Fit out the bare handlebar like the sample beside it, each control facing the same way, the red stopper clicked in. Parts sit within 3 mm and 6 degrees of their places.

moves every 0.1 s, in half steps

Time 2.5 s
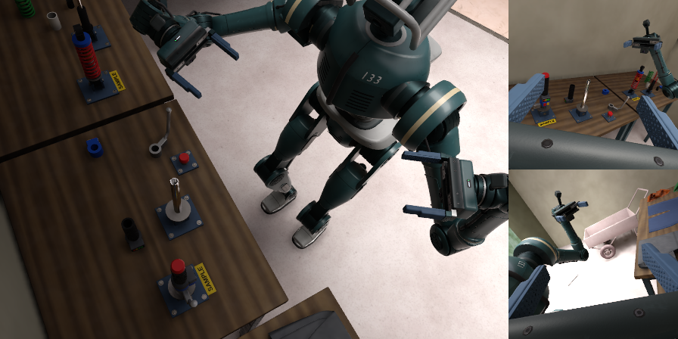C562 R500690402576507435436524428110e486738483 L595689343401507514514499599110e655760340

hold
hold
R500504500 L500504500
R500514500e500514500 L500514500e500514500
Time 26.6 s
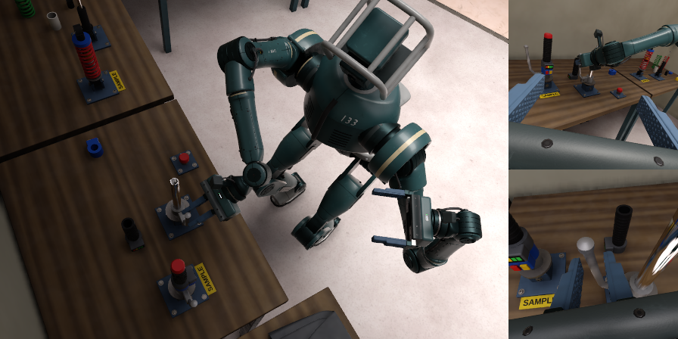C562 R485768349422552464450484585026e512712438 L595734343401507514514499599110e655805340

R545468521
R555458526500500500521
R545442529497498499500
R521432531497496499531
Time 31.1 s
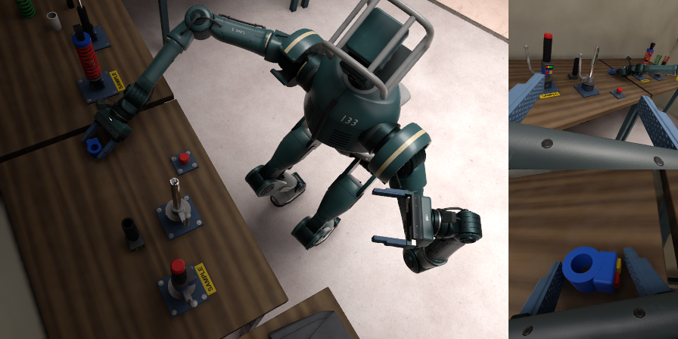C562 R404807419439550438429500570066e484752506 L595734343401507514514499599110e655805340

R500500500500500500460
R502500499500500500460
R500500500500500500490
R500500500500500500490
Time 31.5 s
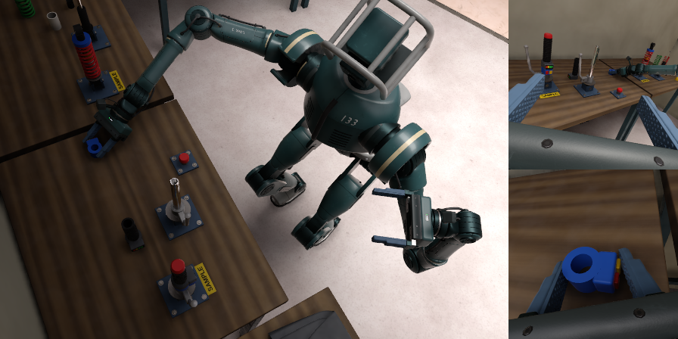C562 R404807419439550438429500570060e484752506 L595734343401507514514499599110e655805340

R500500500500500500490
hold
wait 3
R498484501
R498462501e505482509
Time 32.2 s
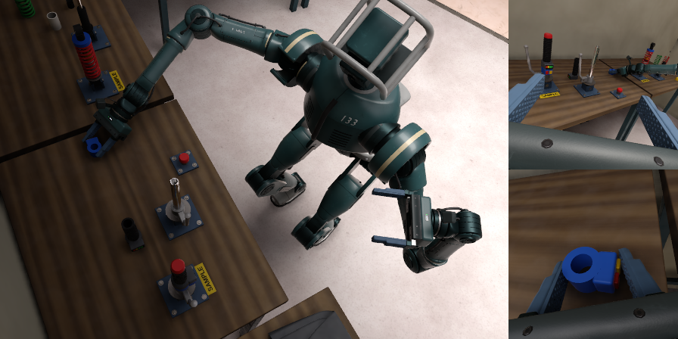C562 R404806419439550438429501570060e484751506 L595734343401507514514499599110e655805340

R500434500e507480517
R504416499e509480520
R513402494e511470520
R522396491
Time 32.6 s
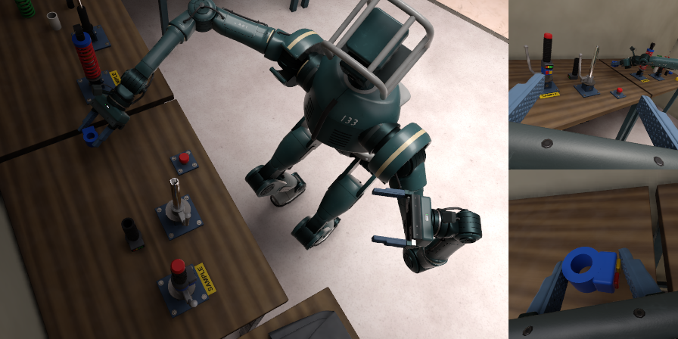C562 R406787418439550438429500570060e485747509 L595734343401507514514499599110e655805340

R537398484
R548406478500502500500
R560414472500510500500
R569424472502518499500
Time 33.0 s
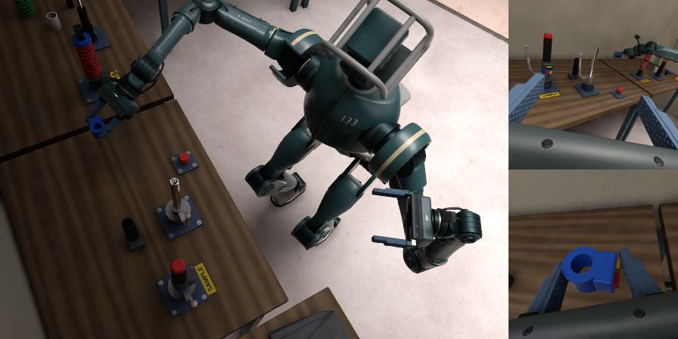C562 R417767413436550441432500574060e488741512 L595734343401507514514499599110e655805340

R576436467500522500500e501466485
R581444465500526500500e500460473
R586454466500530500500e498454456
R589460465499532498500
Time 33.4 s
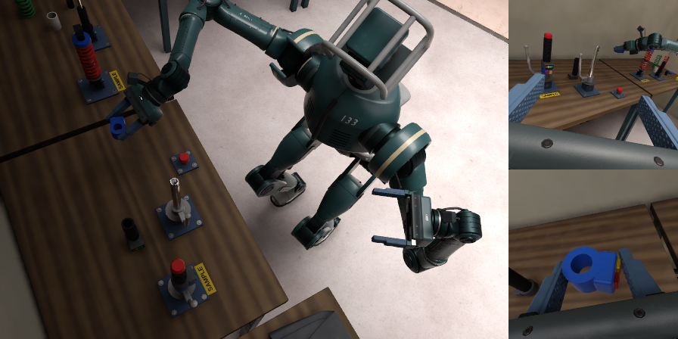C562 R434756406426549455448500586060e488733507 L595734343401507514514499599110e655805340

R592466466499534498500
R594470465500536500500
R595476467502538499500
R596480467502538499500e521440395
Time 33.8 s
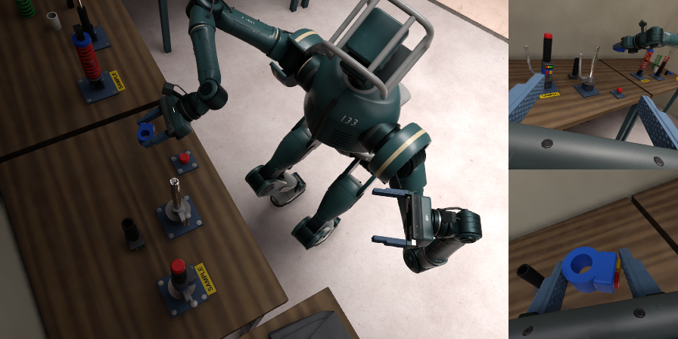C562 R454750399417550476472500596060e488722490 L595734343401507514514499599110e655805340

R595480467500538500500e536434390
R595478467500538500500e543444392
R589476469499534498500e553448399
R579476472499526498500e566444418
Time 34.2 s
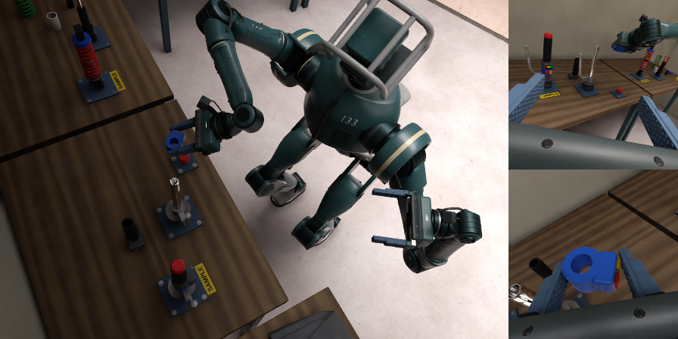C562 R473745392413550497497501600060e497710467 L595734343401507514514499599110e655805340

R558476479500518500500e562446446
R537482486500510500500e548460468
R517492493e525480488
hold
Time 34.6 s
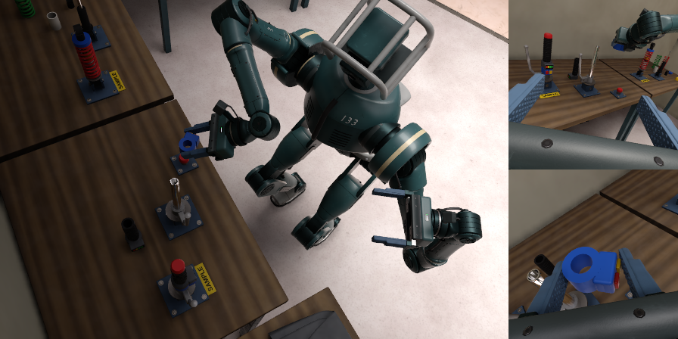C562 R480742390413550503504501600060e507702459 L595734343401507514514499599110e655805340

hold
hold
hold
R496500487
R490500470
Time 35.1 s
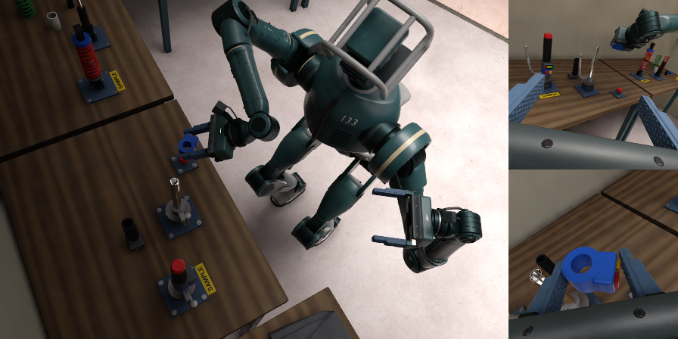C562 R480742388413550503503501600060e507702459 L595734343401507514514499599110e655805340

R485500452
R481500441
R478500438501500502500
R478500438
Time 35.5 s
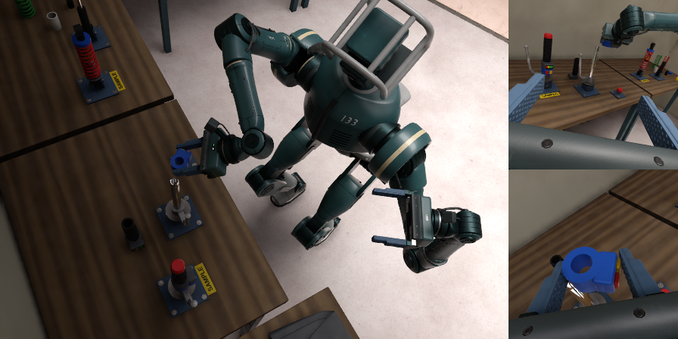C562 R476742377413550503504500600060e509705449 L595734343401507514514499599110e655805340

R483504449
R488508464
R494514481500500500500
R498516492
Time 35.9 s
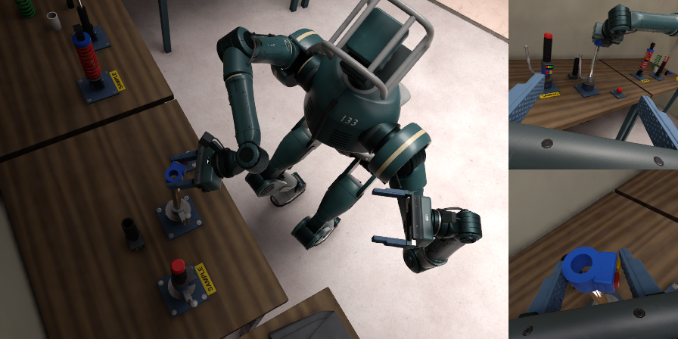C562 R473744369413550504504500600060e511709442 L595734343401507514514499599110e655805340

R500516500
R500514500
R500510500
hold
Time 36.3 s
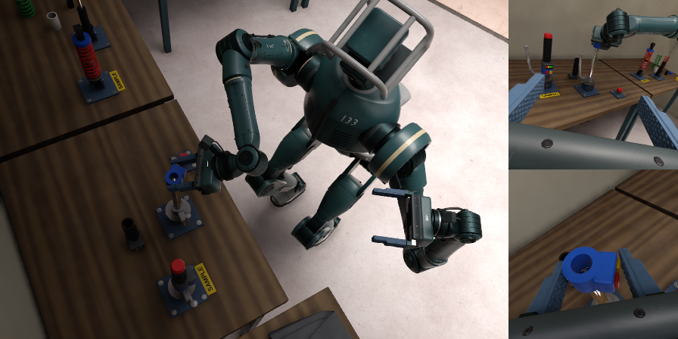C562 R473747369413550504504500600060e511710441 L595734343401507514514499599110e655805340

hold
hold
R501512502
R501530502
R501554502
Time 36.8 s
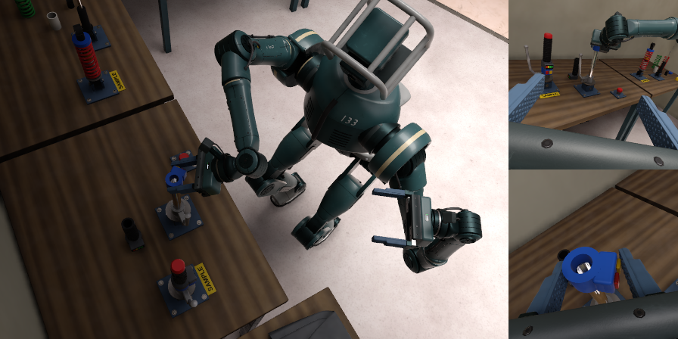C562 R473750369413549503504500600060e510711441 L595734343401507514514499599110e655805340

R500572500
R500588500
R500596500e489534480
R500594500
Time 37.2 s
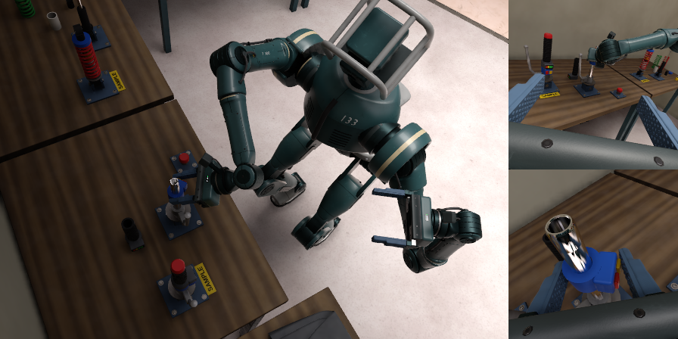C562 R473769369413549503504500600060e507718438 L595734343401507514514499599110e655805340

R500586500
R500564500
R500544500
R500530500
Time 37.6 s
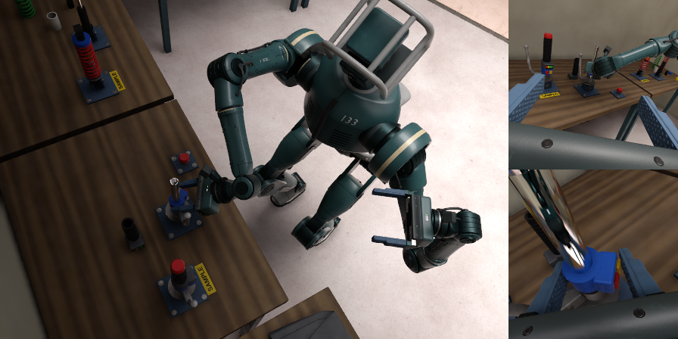C562 R473782369413550503504500600060e506724435 L595734343401507514514499599110e655805340

R500524500
hold
hold
hold
R500500500
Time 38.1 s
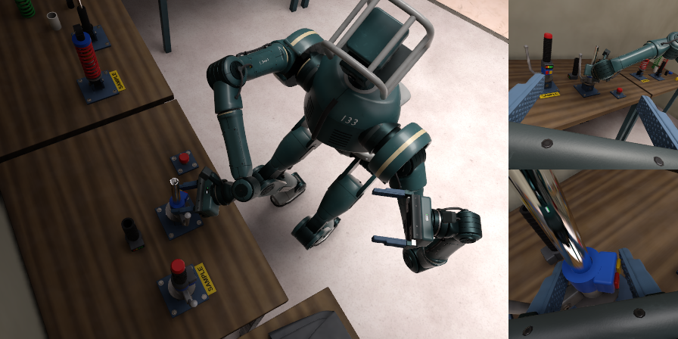C562 R473784369413550503504500600060e505726434 L595734343401507514514499599110e655805340

R500500500500500500516
hold
hold
hold
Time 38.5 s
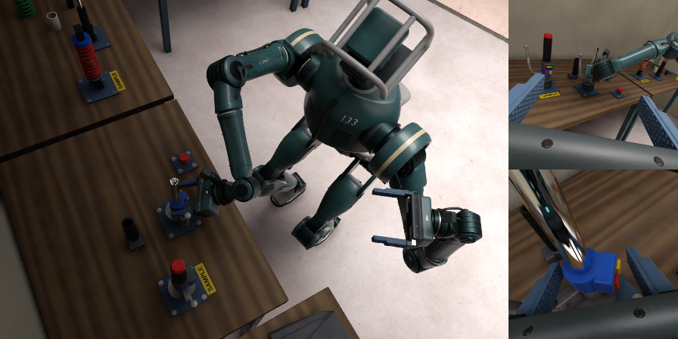C562 R473784369413550503504500600076e505726434 L595734343401507514514499599110e655805340

hold
hold
R517492501
R534482500
R544474498
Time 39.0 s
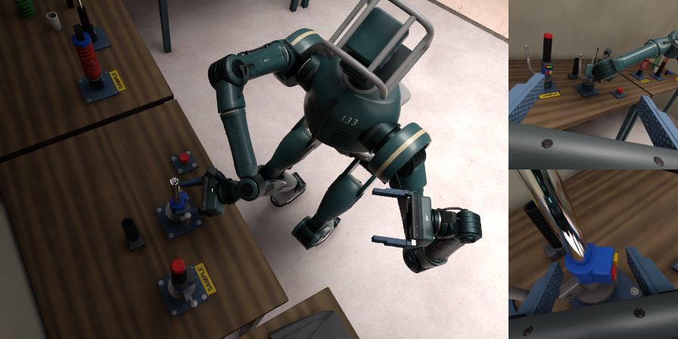C562 R478782369413550503504500600076e506724434 L595734343401507514514499599110e655805340

R542474499500496500496
R531478498499484498500
R519482500499470498500
R507484502501462497500
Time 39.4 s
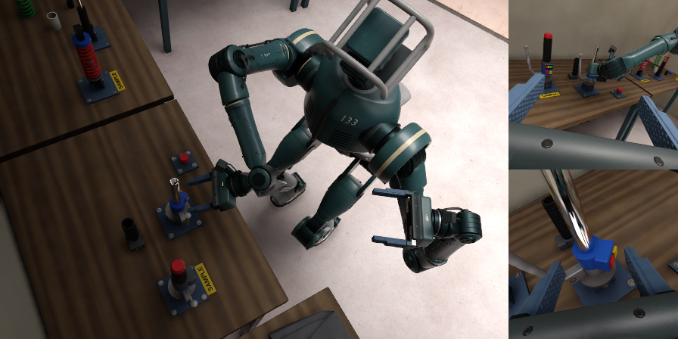C562 R484777369414550490489500599072e506720437 L595734343401507514514499599110e655805340

R503486501501460497497
R501486502501460497500
R499488503501460497500e476480562
R496488506501460496500e475484567
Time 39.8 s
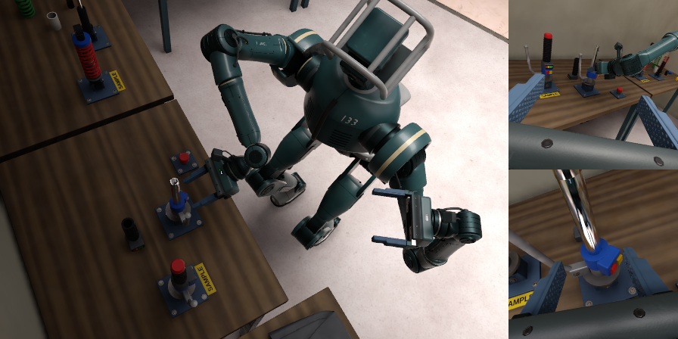C562 R484775369422552466460500592069e501715449 L595734343401507514514499599110e655805340

R496490506501462496496
R494492506501462497500
R494492506501460497500
R492494507501460497500
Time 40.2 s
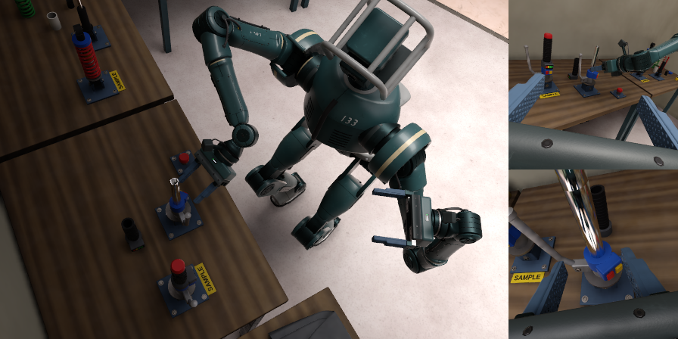C562 R483772371436554446436500577065e495715464 L595734343401507514514499599110e655805340

R492494507501462497497e480506567
R492496507504460499500
R490498507504460499500
R488500508501460497500
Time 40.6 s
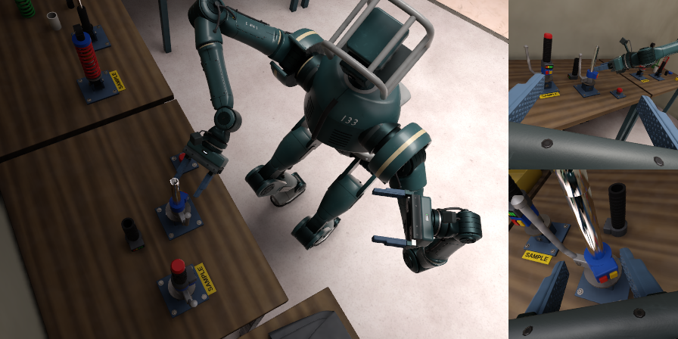C562 R481772372452556433419500558062e491717478 L595734343401507514514499599110e655805340

R487502506501462497500
R486506502502470499500e490520535
R485508499502478499500e490520522
Re494514508
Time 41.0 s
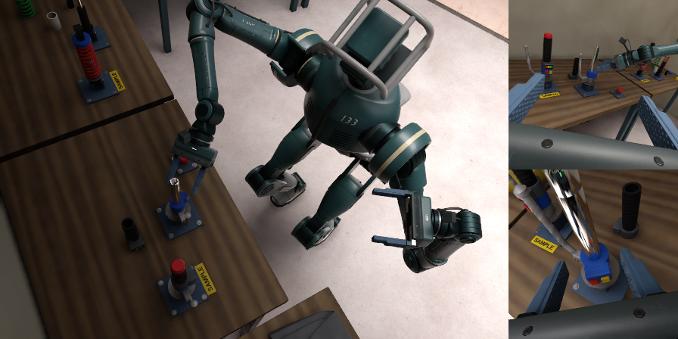C562 R478773373468557424408500539062e488721487 L595734343401507514514499599110e655805340

R497502499500496500500
hold
hold
R494514489
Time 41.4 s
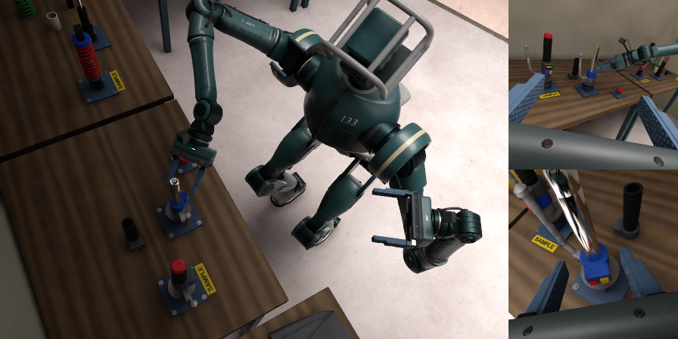C562 R478773372470557424407500537062e488722487 L595734343401507514514499599110e656805340

R493530477
R490540470
R490538470500500500492
R489532474
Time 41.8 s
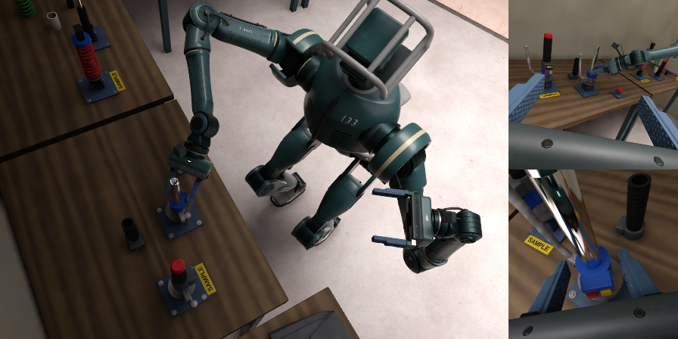C562 R475781366470557424407500537054e486726481 L595734343401507514514499599110e656805340

R492524482
R496514489
Re502494493
R500500500
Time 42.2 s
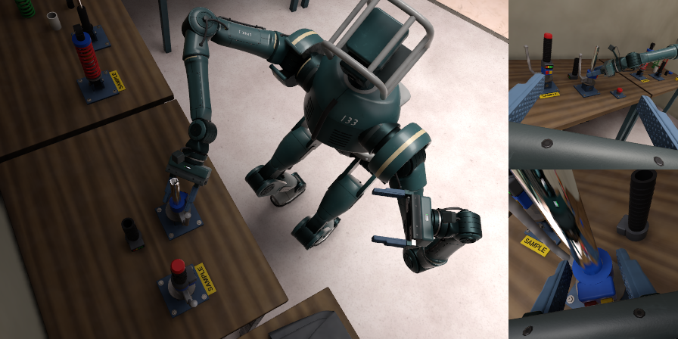C562 R475784364470557424407500537054e486728477 L595734343401507514514499599110e655805340

R501498502500500500460
R500500500502500499460
R500500500500500500460
R500500500500500500460
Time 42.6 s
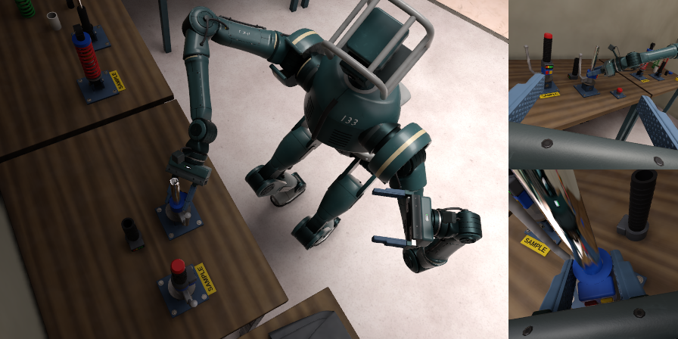C562 R475784364470558424407500537041e486727477 L595734343401507514514499599110e655805340

R498500501500500500490
R500500500500500500490
R500500500500500500490
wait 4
R500498500
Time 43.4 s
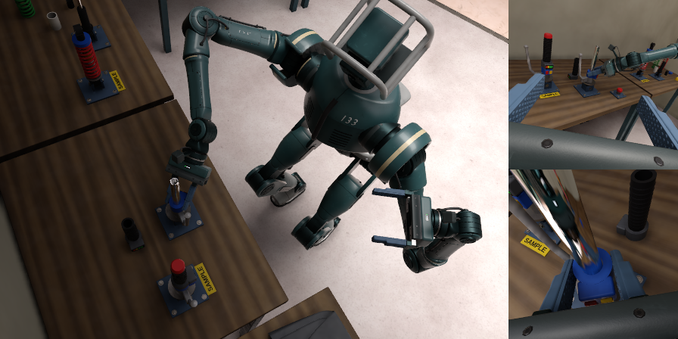C562 R475784364470558424407500537041e486727477 L595734343401507514514499599110e655805340

R500494500501502502500
R498494501501510502500
R498496501500520500500
R498502501499528498500
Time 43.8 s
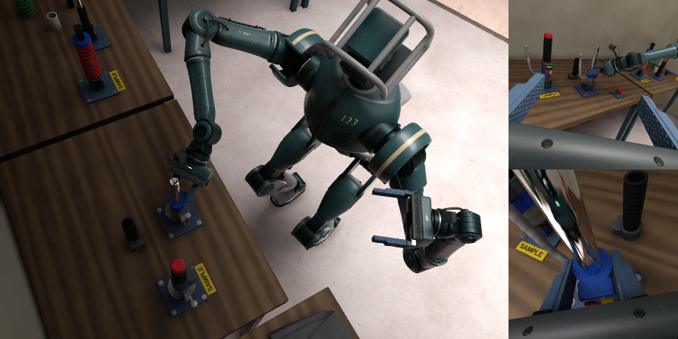C562 R474783365462558427411500546041e486727476 L595734343401507514514499599110e655805340

R498502501500534500500
R498500501500538500500
R499498503500538500500e511492456
R499500503500538500500
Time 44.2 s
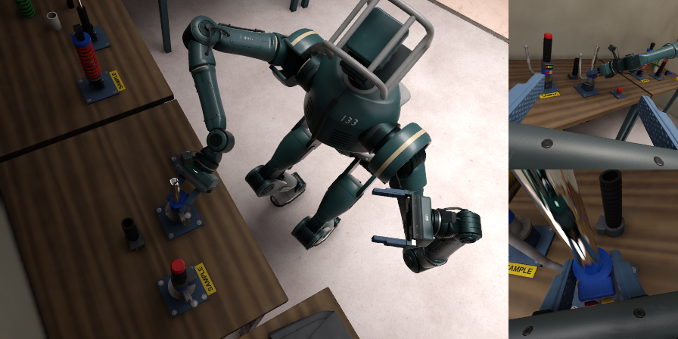C562 R474783365444558440427500568041e487727468 L595734343401507514514499599110e655805340

R499500503500538500500
R499502503500538500500
R499500503500536500500e521492449
R500498500500530500500
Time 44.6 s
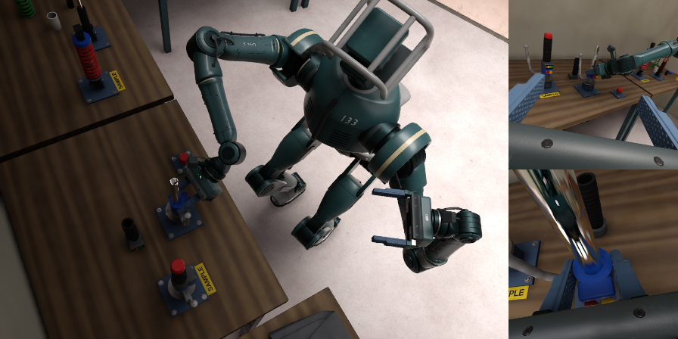C562 R474783365431558457447500585041e490726458 L595734343401507514514499599110e655805340

R500498500500522500500
R501504502500514500500
R500506500
R500504500
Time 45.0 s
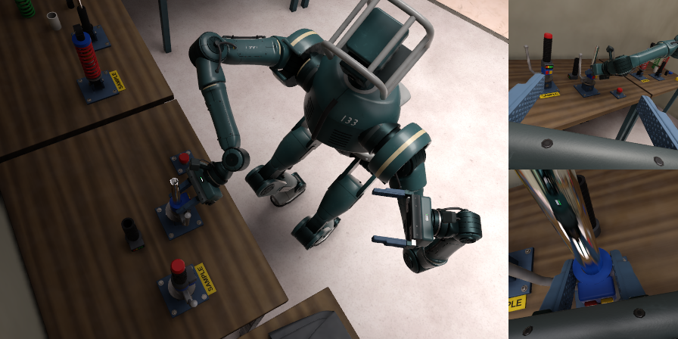C562 R474784365427557463455500589041e492726453 L595734343401507514514499599110e655805340

hold
hold
R500500500500498500516
hold
hold
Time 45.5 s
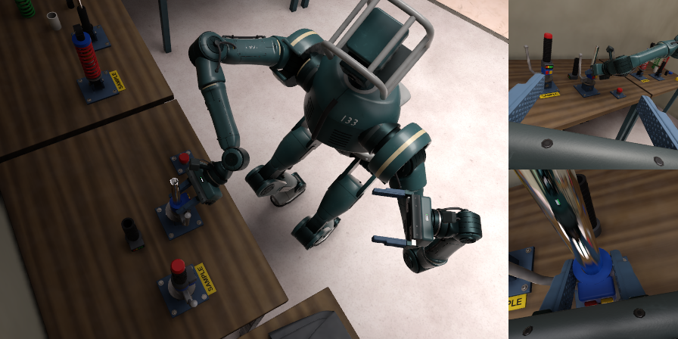C562 R474784365427557462454500589041e492726454 L595734343401507514514499599110e655805340

hold
hold
hold
hold
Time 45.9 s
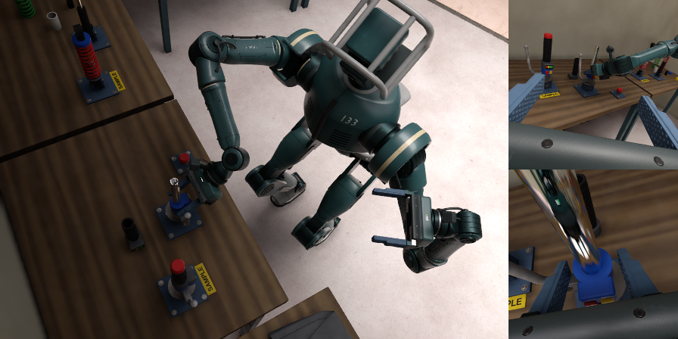C562 R474784365427557462454500589056e492726454 L595734343401507514514499599110e655805340

hold
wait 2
R513490506
R525480513
R538470519
